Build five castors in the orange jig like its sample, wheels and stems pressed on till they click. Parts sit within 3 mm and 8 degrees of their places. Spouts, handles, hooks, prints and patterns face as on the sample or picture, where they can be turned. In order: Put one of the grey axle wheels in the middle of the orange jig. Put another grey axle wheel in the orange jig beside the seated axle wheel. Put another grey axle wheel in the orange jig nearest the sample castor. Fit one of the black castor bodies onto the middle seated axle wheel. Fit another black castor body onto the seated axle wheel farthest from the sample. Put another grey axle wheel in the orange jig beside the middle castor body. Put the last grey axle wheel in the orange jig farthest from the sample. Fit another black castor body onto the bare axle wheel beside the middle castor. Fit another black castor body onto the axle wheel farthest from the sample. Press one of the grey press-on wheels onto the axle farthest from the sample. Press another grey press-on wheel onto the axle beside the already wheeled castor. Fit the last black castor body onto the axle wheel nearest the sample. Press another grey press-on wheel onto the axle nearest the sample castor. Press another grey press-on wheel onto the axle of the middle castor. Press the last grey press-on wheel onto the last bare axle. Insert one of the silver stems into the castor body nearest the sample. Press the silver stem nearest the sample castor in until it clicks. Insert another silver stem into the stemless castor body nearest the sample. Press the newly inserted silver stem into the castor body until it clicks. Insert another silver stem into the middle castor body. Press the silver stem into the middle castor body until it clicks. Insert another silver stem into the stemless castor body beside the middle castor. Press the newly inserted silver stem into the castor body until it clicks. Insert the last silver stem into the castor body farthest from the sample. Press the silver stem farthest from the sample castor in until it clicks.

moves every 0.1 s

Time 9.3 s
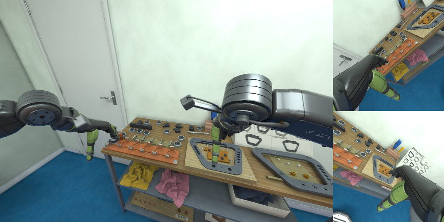C525 R539561321501600500537499593096t515488623i521606624m504606625r487607622l472604602e600531268 L441572331500600501462501407096t515512623i521394624m504394625r487393622l472396602e376536258 E523525

R501499499 L501499499
hold
R498501499500500502500
R495503498499500505500
R491506498498500508500e501504501
R487508497496501512500e502505501
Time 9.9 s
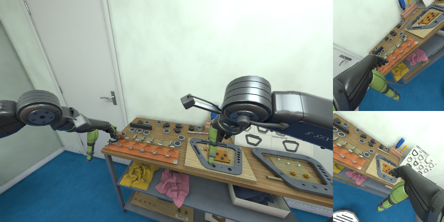C525 R536563320492600498537505593096t515488623i521606624m504606625r487607622l472604602e600532269 L441572331500600501462501407096t515512623i521394624m504394625r487393622l472396602e376536258 E523525

R483509496495502515500e502507502
R479509496494502519500e503510502
R475509494493503522500e503512502
R472507493491505525500e503513502
R468504491488506528500e504515502
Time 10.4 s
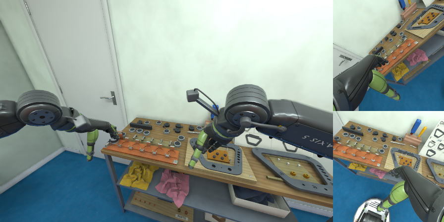C525 R521568317454587486535533588096t515488623i521606624m504606625r487607622l472604602e602538270 L441572331500600501462501407096t515512623i521394624m504394625r487393622l472396602e376536258 E523525

R466500491486508531500e505518502
R466496491483510534500e504519502
R467490492480512536500e505521501
R469483493477514538500e506524500
R473476497473515539500e505525500
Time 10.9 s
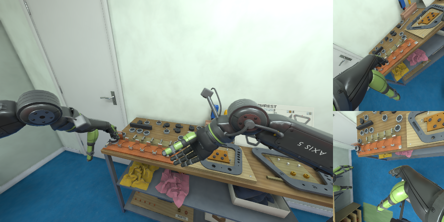C525 R501561313408533479514578560096t515488623i521606624m504606625r487607622l472604602e605549270 L441572331500600501462501407096t515512623i521394624m504394625r487393622l472396602e376536258 E523525

R478470502468517541500e505525499
R485466509464518543500e506526497
R495464517461519543500e506528496
R505466525457519544500e504528496
R513470530456518543500e504526495
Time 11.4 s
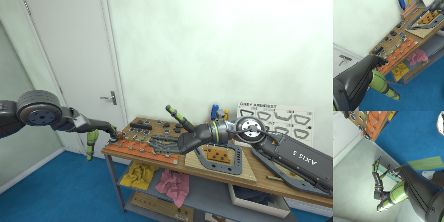C525 R497540323414453519452588499096t515488623i521606624m504606625r487607622l472604602e607562269 L441572331500600501462501407096t515512623i521394624m504394625r487393622l472396602e376536258 E523525

R517477532456517541500e502522496
R516485531459515538500e500516498
R511492527462513534500e497511501
R505498522465511530500
R501504517468511526500
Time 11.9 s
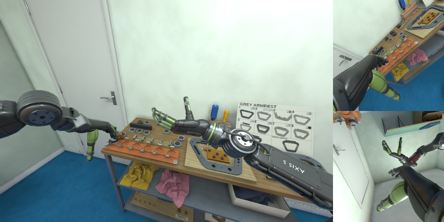C525 R504535341461448576408528472096t515488623i521606624m504606625r487607622l472604602e606570269 L441572331500600501462501407096t515512623i521394624m504394625r487393622l472396602e376536258 E523525

R500511515469511524500
R502517513470512523500
R503522510470512522500e491495508
R501524507471513521500e491492509
R500523504473514520500e488488511
